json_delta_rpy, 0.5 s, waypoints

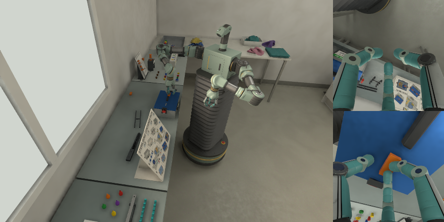R 382 -266 127, 1 -1 -100, 57 -82 2, 24, tips 0 -38 147, 9 5 145, -11 5 145. L 395 184 238, -4 -14 -99, -4 99 -14, 24, tips 0 20 147, 18 -10 147, -18 -10 147. Base. Camera 1507 799 1143, -56 -55 -63, -71 71 2

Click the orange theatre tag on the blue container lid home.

{"right": {"position": {"x": 3.9, "y": -0.5, "z": -1.5}, "rotation": {"roll": 0.0, "pitch": 0.1, "yaw": 0.0}, "grip": 0.19, "thumb": {"thumb_x": 0.0, "thumb_y": -0.4, "thumb_z": 0.1}, "index": {"index_x": 3.0, "index_y": 2.5, "index_z": 1.6}, "middle": {"middle_x": -2.8, "middle_y": 3.2, "middle_z": 1.6}}, "left": {"position": {"x": 3.9, "y": -0.8, "z": -1.2}, "rotation": {"roll": 0.0, "pitch": 0.2, "yaw": 0.0}, "thumb": {"thumb_x": 0.0, "thumb_y": -0.1, "thumb_z": 0.0}, "index": {"index_x": -0.4, "index_y": -0.3, "index_z": -0.1}, "middle": {"middle_x": -0.2, "middle_y": 0.6, "middle_z": -0.1}}, "base": {"forward": 0.0, "left": 0.1, "turn_left": 0.0}}
